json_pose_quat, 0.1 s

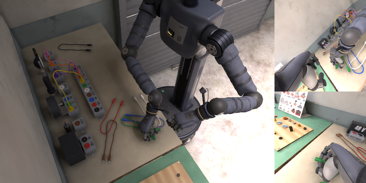R 511 266 18, -1 44 -90, 100 3 0, 1, tips 18 34 106, 19 56 108, 6 45 63, -10 43 57, -21 42 52. L 446 342 191, 24 -14 -96, -82 50 -28, 16, tips 17 -25 106, 17 -68 107, 7 -43 74, -10 -41 66, -21 -39 59. Base. Camera 915 621 1214, -37 -44 -82, -76 65 0
{"right": {"position": [0.511, 0.266, 0.018], "rotation": [0.163, -0.678, -0.699, -0.158], "gripper": 0.001, "thumb": [0.018, 0.034, 0.106], "index": [0.019, 0.056, 0.108], "middle": [0.006, 0.045, 0.063], "ring": [-0.010, 0.043, 0.057], "little": [-0.021, 0.042, 0.052]}, "left": {"position": [0.446, 0.342, 0.191], "rotation": [0.070, -0.483, 0.865, -0.120], "gripper": 0.016, "thumb": [0.017, -0.025, 0.106], "index": [0.017, -0.068, 0.107], "middle": [0.007, -0.043, 0.074], "ring": [-0.010, -0.041, 0.066], "little": [-0.021, -0.039, 0.059]}, "base": [0.000, 0.000, 0.000]}

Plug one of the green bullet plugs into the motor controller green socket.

{"right": {"position": [0.511, 0.263, 0.066], "rotation": [0.159, -0.667, -0.711, -0.157], "gripper": 0.000, "thumb": [0.019, 0.042, 0.102], "index": [0.020, 0.048, 0.104], "ring": [-0.010, 0.043, 0.056], "little": [-0.021, 0.042, 0.051]}, "left": {"ring": [-0.010, -0.040, 0.065]}}
